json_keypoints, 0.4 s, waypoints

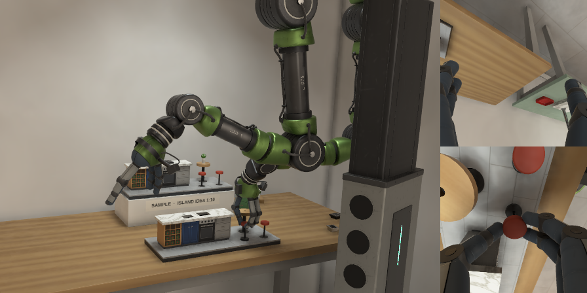R 314 46 77, -2 1 -100, -100 9 2, 21, tips 0 -20 145, 12 19 146, -12 18 146. L 262 541 273, 40 7 -91, -17 98 0, 126, tips 0 75 145, 12 -74 147, -12 -74 147. Base. Camera -629 1223 580, 66 -73 -17, -73 -68 4
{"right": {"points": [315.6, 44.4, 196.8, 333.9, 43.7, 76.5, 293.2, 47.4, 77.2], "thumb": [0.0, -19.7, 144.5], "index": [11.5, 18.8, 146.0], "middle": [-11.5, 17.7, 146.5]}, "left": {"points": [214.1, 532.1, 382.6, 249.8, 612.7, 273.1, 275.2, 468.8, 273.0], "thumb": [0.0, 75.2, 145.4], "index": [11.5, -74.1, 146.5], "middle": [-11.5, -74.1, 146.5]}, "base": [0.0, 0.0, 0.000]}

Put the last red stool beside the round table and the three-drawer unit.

{"right": {"points": [315.8, 44.3, 191.5, 326.9, 44.3, 71.2, 300.5, 46.7, 71.7], "thumb": [0.0, -13.3, 142.5], "index": [11.5, 13.3, 144.5], "middle": [-11.5, 10.8, 144.4]}, "left": {"points": [214.1, 531.9, 382.7, 249.8, 612.4, 273.2, 275.2, 468.6, 273.1]}, "base": [0.3, 0.4, 0.001]}
